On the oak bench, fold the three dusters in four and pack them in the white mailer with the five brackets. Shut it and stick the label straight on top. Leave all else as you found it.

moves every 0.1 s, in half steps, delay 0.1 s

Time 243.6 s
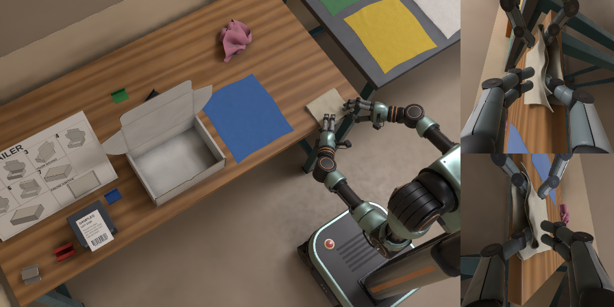C568 R635910463408531524478409534015t500483646i512515647m488515646e730869385 L618910452523528593523591466014t500517645i512486646m488485646e645869334

R508494493 L504496488
R517494486 L508494479499500503500
R530492477 L508492460497498503500
R543492471501502502500 L505488444496496501500
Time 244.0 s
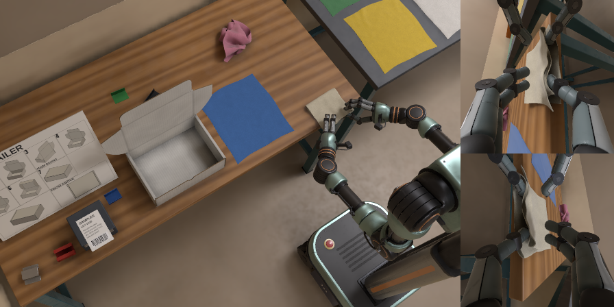C568 R637909461408531524478409534023t500479645i512519647m488519646e733868382 L619909449523529593522592466023t500521645i512481646m488481646e647869330

R551494475506512500500 L491480429492490501500
R552498485513522500500 L475472424486482502500
R549500495516526499500 L460468429484478501500
R551500502516526499500 L448468433484478501500
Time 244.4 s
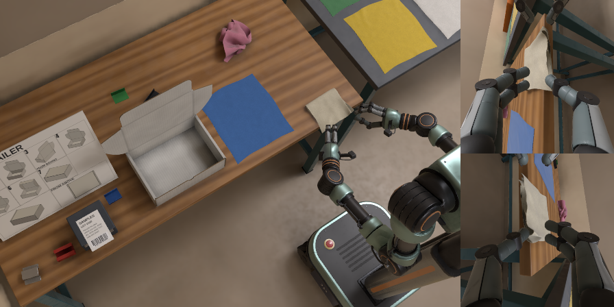C568 R647908458411530535481407531023t500479645i512519647m488519646e740865372 L616905435514537592524589461023t500521645i512481646m488481646e650865315

R549500509515528499500 L441470437485476505500
R545500515513528500500 L441472442486474509500
R544500517511528503500 L440472444487474511500
R544502517510528505500 L441474448487474511500
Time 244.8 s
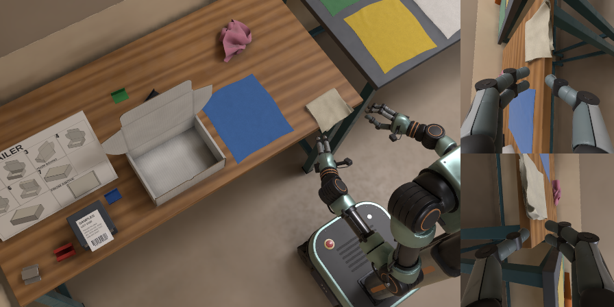C568 R656908460419526552485404525023t500479645i512519647m488519646e743862367 L604900423499546589528586456023t500521645i512481646m488481646e646862304

R542504518508528506500 L442476452487476511500
R540504519506526504500 L443478454489476510500
R536504520506524504500 L441480456489478510500
R533504518506524504500 L445482459490478509500
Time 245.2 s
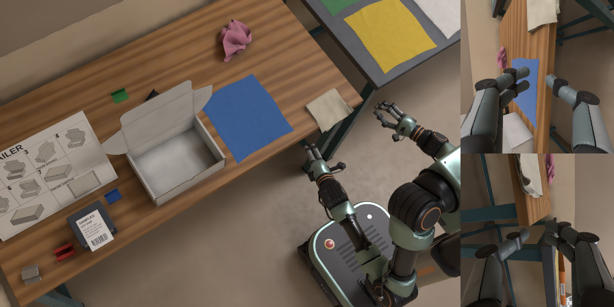C568 R666909464430520568493403522023t500479645i512519647m488519646e744861365 L592895413481553583529583453023t500521645i512481646m488481646e638858294

R526504517503520503500 L456486470492482507500
R518502511503514501500 L470492480495488504500
R511500507 L484496490497494503500
hold
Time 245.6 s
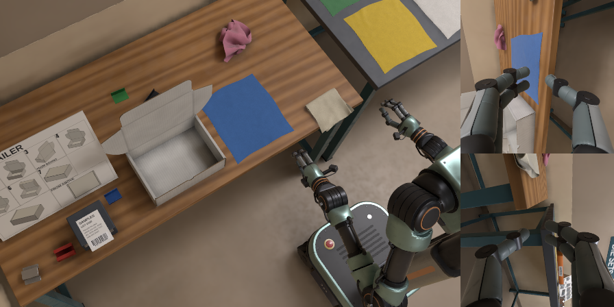C568 R671910467439517577498402520023t500479645i512519647m488519646e744860364 L582892406469556577531582452023t500521645i512481646m488481646e629854287

hold
hold
hold
hold
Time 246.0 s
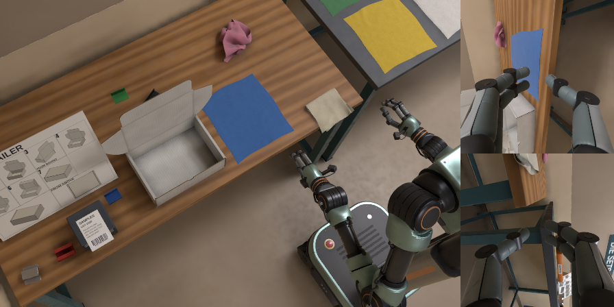C568 R672910468440516578498402519023t500479645i512519647m488519646e744860364 L581892406468556576531582452023t500521645i512481646m488481646e628854287

hold
L500502500
hold
L503500501
L503498501
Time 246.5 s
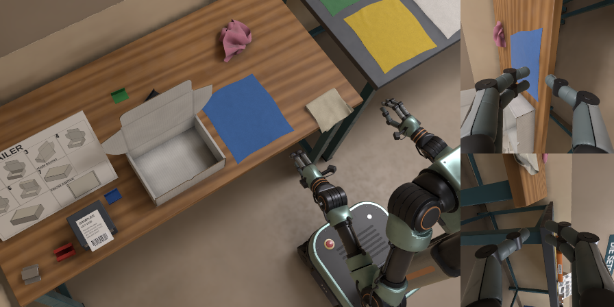C568 R672910467440516578498402519023t500479645i512519647m488519646e744860364 L581893406468556576531582452023t500521645i512481646m488481646e628854287

hold
B500502500
B500510500
B500524499
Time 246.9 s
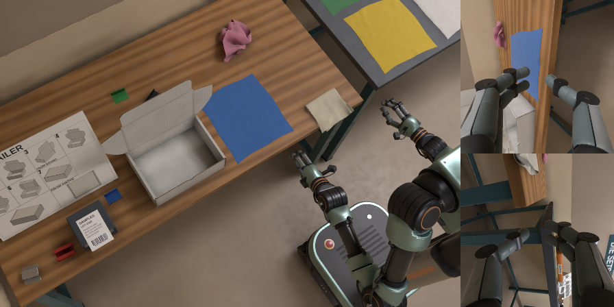C568 R671910467440516578498402519023t500479645i512519647m488519646e743860363 L581892405468556576530582452023t500521645i512481646m488481646e628854287

B500540499
B500552498
B500558498
L497500497 B500560498
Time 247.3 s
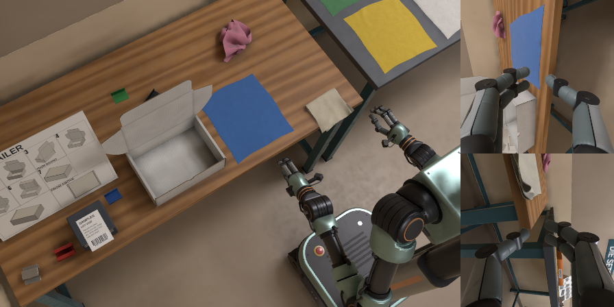C568 R657910458440516578498402519023t500479645i512519647m488519646e732860356 L567892397468556576530582452023t500521645i512481646m488481646e616854280

B500556499
B500549499
B500537499
B500522499
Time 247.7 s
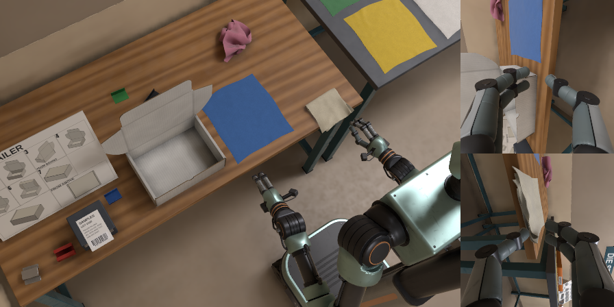C568 R638910445440516579498402519023t500479645i512519647m488519646e712860343 L547893384469556576530582452023t500521645i512481646m488481646e596854267

hold
hold
hold
hold
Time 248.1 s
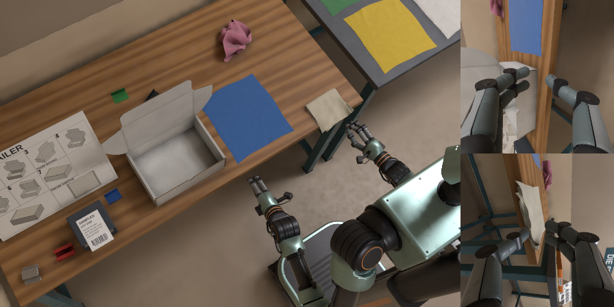C568 R637910444440516579498402519023t500479645i512519647m488519646e708860340 L545892383468556576530582452023t500521645i512481646m488481646e592854264

hold
hold
hold
hold
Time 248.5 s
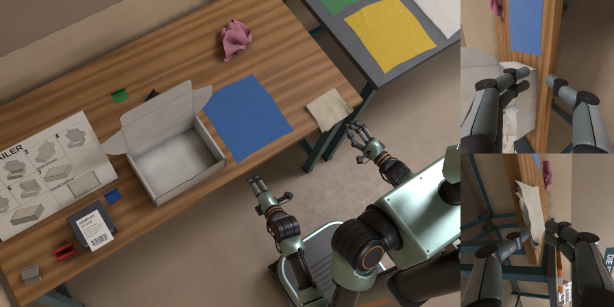C568 R636910444440516579498402519023t500479645i512519647m488519646e707860340 L544893383469556576530582452023t500521645i512481646m488481646e591854264

hold
hold
R498502501t500498500i500503500m500503500
R495508504501500497500t500489500i500511500m500511500
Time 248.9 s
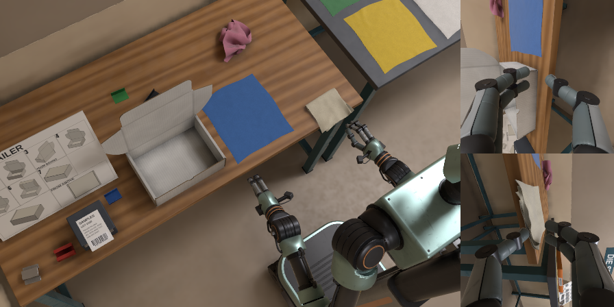C568 R636910444440516579498402519023t500479645i512519647m488519646e707860340 L545893383468556576530582452023t500521645i512481646m488481646e591854264

R490516509501498496500t500482500i500518500m500518500
R487522513500498494500m500516500
R485524518501498491500i500510500
R482524521501496491500
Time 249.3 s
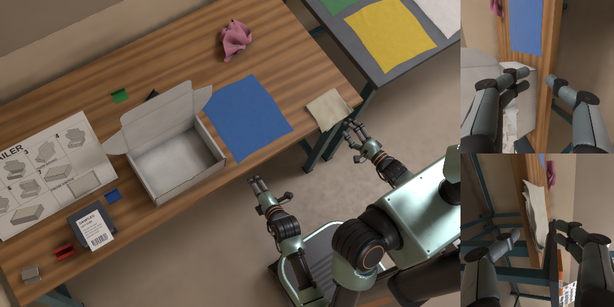C568 R634914446440518578494402519055t500463646i512535647m488535647e706862342 L545893383468556576530582452023t500521645i512481646m488481646e591854264

R480520523501496491500
R479514526
R475508532
R473504534499500498500
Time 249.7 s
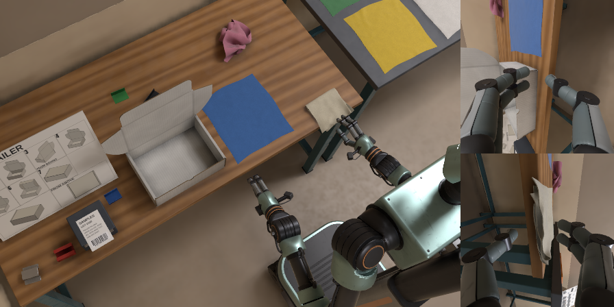C568 R629918451440520577489402517060t500461645i512538647m488538647e702865348 L545893383468556576530582452023t500521645i512481646m488481646e591854264

R475504533
R478504530
R486510521
R492516513
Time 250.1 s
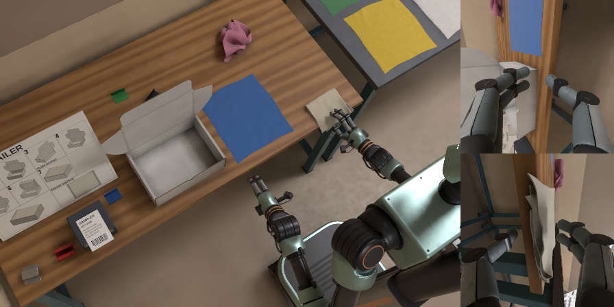C568 R624919458440521577489402517060t500461645i512538647m488538647e698867355 L545893383468556576530582452023t500521645i512481646m488481646e591854264

R498516507
R499512503
hold
hold
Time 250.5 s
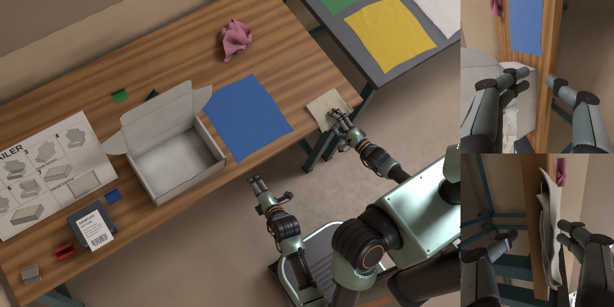C568 R623922459440521577489402518060t500461645i512538647m488538647e696868358 L545893383468556576530582452023t500521645i512481646m488481646e591854264

hold
R502500499
hold
R503502501
hold
R502500499
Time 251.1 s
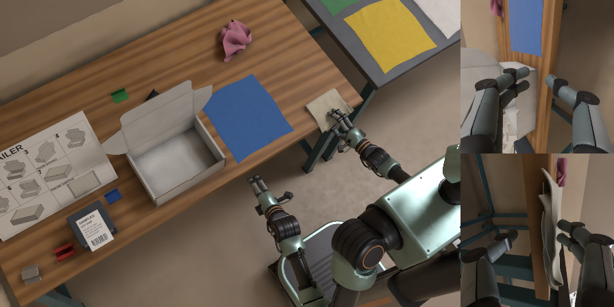C568 R623923459440521577489402518060t500461645i512538647m488538647e696868359 L545893383468556576530582452023t500521645i512481646m488481646e591854264

R503498495
R504498492
R506500492
R506500492
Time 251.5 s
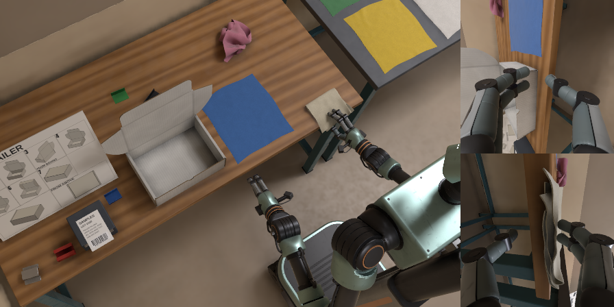C568 R624923459440521577489402518060t500461645i512538647m488538647e697868358 L545893383468556576530582452023t500521645i512481646m488481646e591854264

R506500492
R504500494
hold
hold
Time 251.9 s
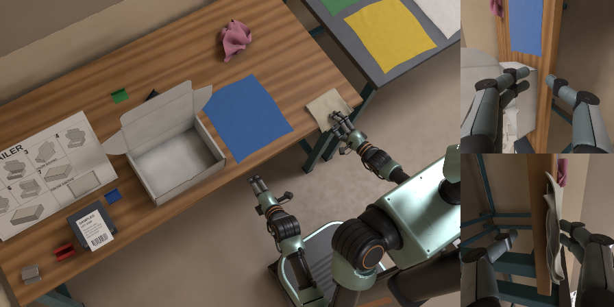C568 R624923457440521577489402518060t500461645i512538647m488538647e697868357 L545893383468556576530582452023t500521645i512481646m488481646e591854264

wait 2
R500502500
R500504500
hold
R502502499
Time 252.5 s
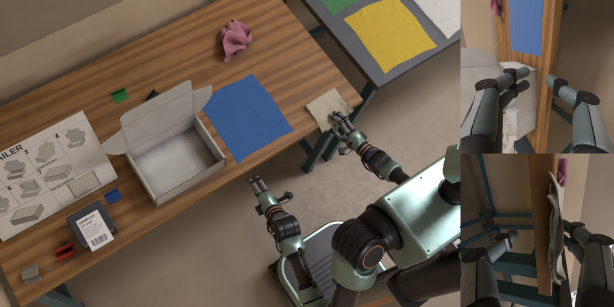C568 R624923457440521577489402517060t500461645i512538647m488538647e697868357 L545893383468556576530582452023t500521645i512481646m488481646e591854264

hold
R503500497
R504500494
R506500494
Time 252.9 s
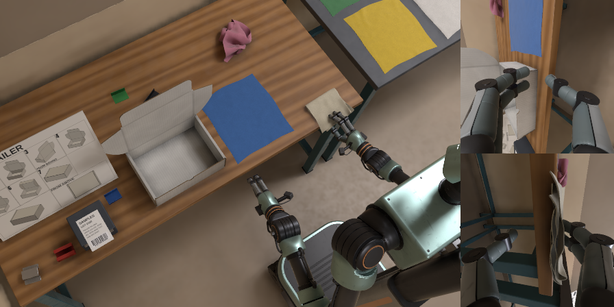C568 R624924457440521577489402517060t500461645i512538647m488538647e697868357 L545893383468556576530582452023t500521645i512481646m488481646e591854264

R506500494m500499500
R504500494
hold
hold
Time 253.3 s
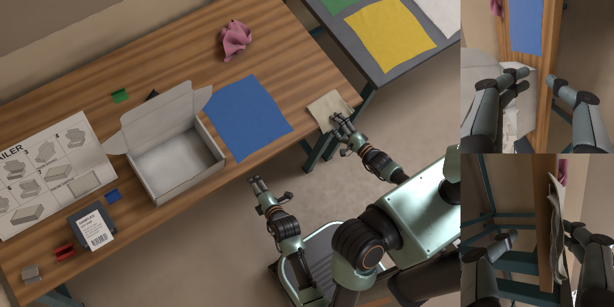C568 R625924456440521577489402518061t500461645i512539647m488539647e698868356 L545893383468556576530582452023t500521645i512481646m488481646e591854264

hold
R502492499t500505500i500495500m500495500
R504486499
R505484496t500505500i500495500m500495500
R504486494t500505500i500495500m500495500
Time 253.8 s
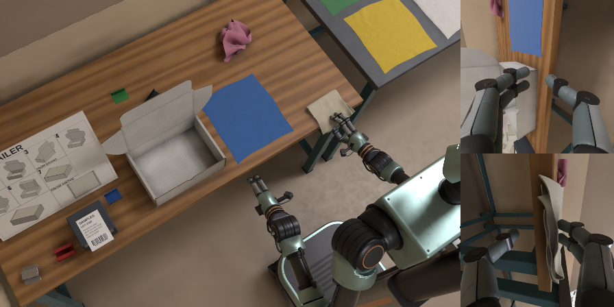C568 R626923456440521577488402518054t500464646i512536647m488536647e698867355 L545893383468556576530582452023t500521645i512481646m488481646e591854264

R503488495t500505500i500495500m500495500
R503490495t500505500i500495500m500495500
R503492497t500505500i500494500m500495500
R502492499t500505500i500494500m500495500
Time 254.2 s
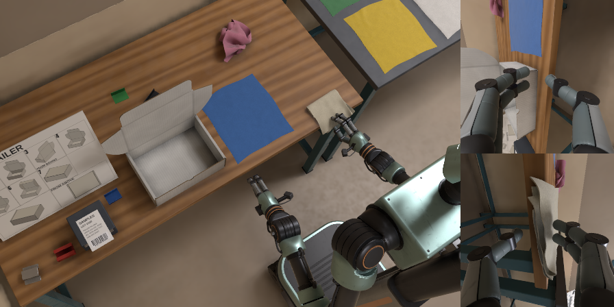C568 R626920455440521577489402518044t500470646i512530647m488531647e699867353 L545893383468556576530582452023t500521645i512481646m488481646e591854264

R502492499t500505500i500494500m500495500
R502492499t500505500i500494500m500495500
R500492500t500505500i500494500m500495500
R500490500t500505500i500494500m500495500
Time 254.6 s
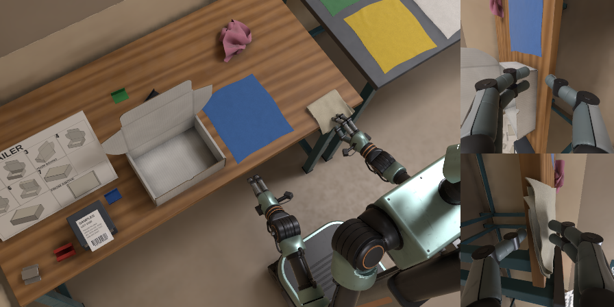C568 R626919454440521577488402518030t500477646i512523647m488524647e699866352 L545893383468556576530582452023t500521645i512481646m488481646e591854264

R500492500t500505500i500494500m500495500
R502492499t500505500i500494500m500495500
R503492501t500505500i500494500m500495500
R502492499t500505500i500494500m500495500
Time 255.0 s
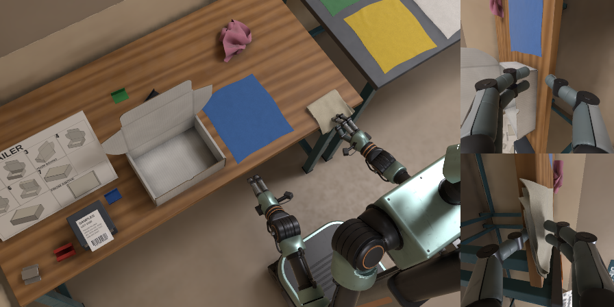C568 R626917454440521577489402518019t500482646i512517647m488519647e700866352 L545893383468556576530582452023t500521645i512481646m488481646e591854264

R500492500t500505500i500494500m500495500
R500494500t500505500i500494500m500495500
R502496499t500505500i500494500m500495500
R502496499t500505500i500494500m500495500
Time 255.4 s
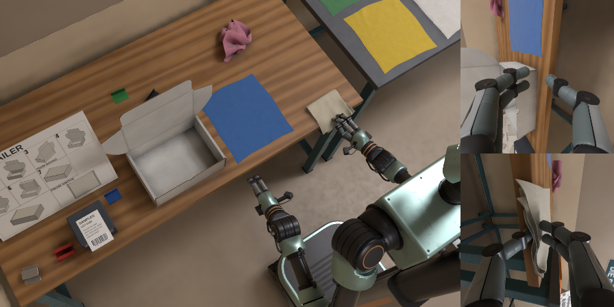C568 R626916454440521577489402518006t500489646i512509647m488513647e700866351 L545893383468556576530582452023t500521645i512481646m488481646e591854264

Rt500505500i500493499m500494500
Rt500506500i500492499m500494500
Rt500502499i500494498m500493499
Ri500496498m500492499
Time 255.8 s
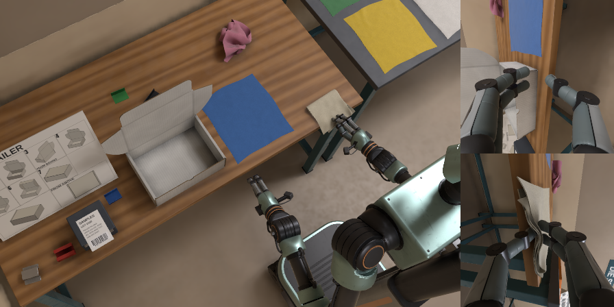C568 R626916454440521577489402518002t500490647i512508649m488509648e700866351 L545893383468556576530582452023t500521645i512481646m488481646e591854264

Rm500492499
Rt500510496i500491496m500494497
Rt500520491i500484493m500488493
Rt500528485i500478489m500481489
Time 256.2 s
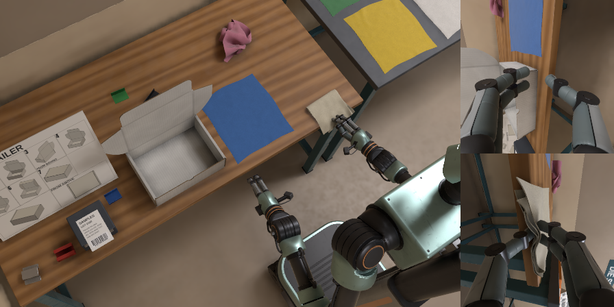C568 R626916454440521577489402517000t500489647i512507648m488506648e700866351 L545893383468556576530582452023t500521645i512481646m488481646e591854264

Rt500529483i500476487m500479488
hold
Rt500527484
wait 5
R500496500500496500500 L500498500
R500492500500492500500 L500496500
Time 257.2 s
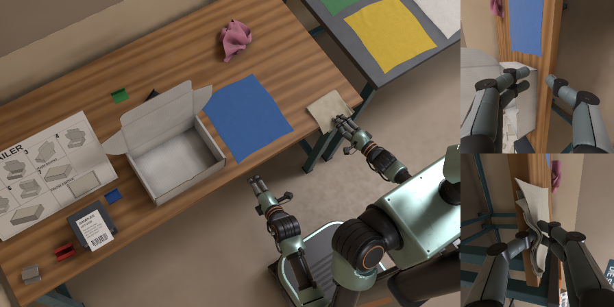C568 R626915454440521577489402517000t500492646i512507648m488506647e700866351 L545893383468556576530582452023t500521645i512481646m488481646e591854264

R501486502497488499500 L499492503497500499500
R499478503497484499500 L499490503
R497472503497480499500 L497490503497500499500
R496468501497478497500 L497488503497500497500
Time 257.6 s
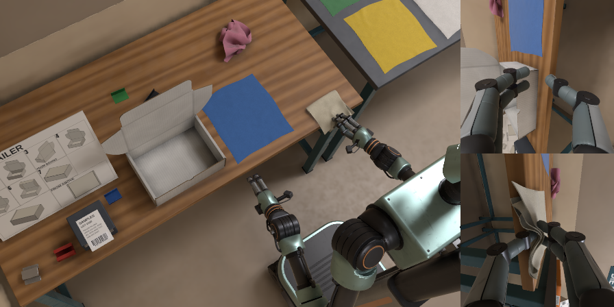C568 R626913454434522572487402517000t500492646i512506648m488506647e703866352 L544891383469558576531581451023t500521645i512481646m488481646e589854264

R494464502496476495500 L497486503495500497500
R494462500494476494500 L496486501
R492458502493478492500 L496488501497498497500
R492454502492478488500 L497488503497500497500
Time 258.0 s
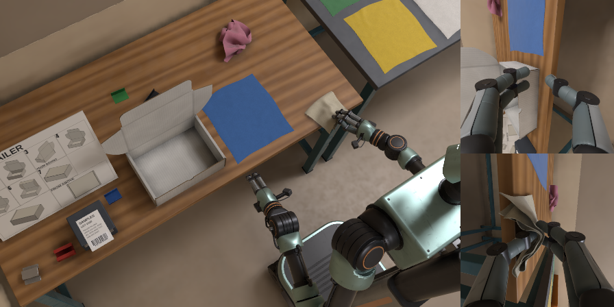C568 R624906454424526559481403517000t500492646i512506648m488506647e710866356 L543889384470560574532580449023t500521645i512481646m488481646e586854265

R488448502489476487500i500477488 L497486503495500497500
R486440502488474483500 L495484504495500497500
R483436506488474483500 L495482504495500497500
R482440504488474483500 L495484504495500497500
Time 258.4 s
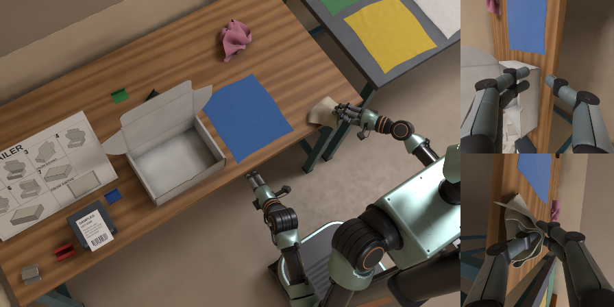C568 R621894455418539541466408519000t500492646i512506647m488506647e715867367 L542886384471563572534577446023t500521645i512481646m488481646e580854266

R480444502491472484500 L495484504494498496500
R480452502493470485500 L495482504494500496500
R477454501496466487500 L495482504495500497500
R475458502499466490500 L495484504495500497500
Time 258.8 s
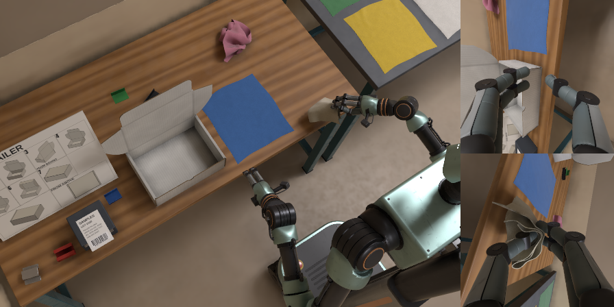C568 R617883455417551521452414517000t500492646i512505647m488506647e712868382 L541883385473567569536574443023t500521645i512481646m488481646e574854268

R473460501499466492500 L495482504495500497500
R471460501499466492500 L494482502495500497500
R468460500499466492500 L494482502495500497500
R466464499499466492500 L494484502495500497500
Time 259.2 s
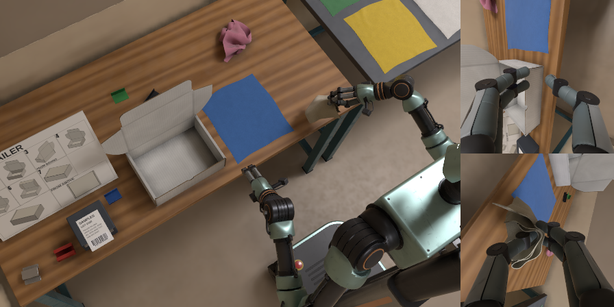C568 R611876455417556503444417506000t500492646i512505647m488506647e705868393 L540880386474570567537571441023t500521645i512481646m488481646e570854270

R463468497499466492500 L495482504496498495500
R462468500501466491500 L494482502496498495500
R462472500501468489500 L494482502495500497500
R458472499501466489500 L496482501495500497500
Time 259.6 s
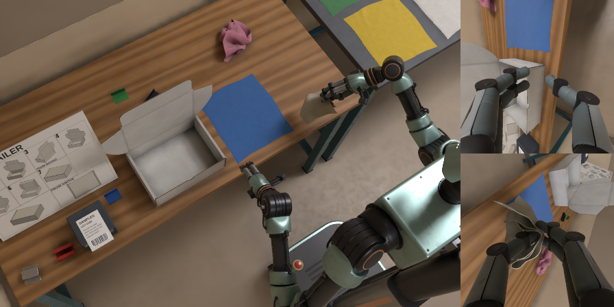C568 R603869455424562481439421489000t500492646i512505647m488506647e686864407 L538877387475573564540568438023t500521645i512481646m488481646e563853274

R459478497499468492500 L497484503495500497500
R463482497500472494500 L497486503495500497500
R474488498500480494500 L498490501
R485490499501488496500 L500492500
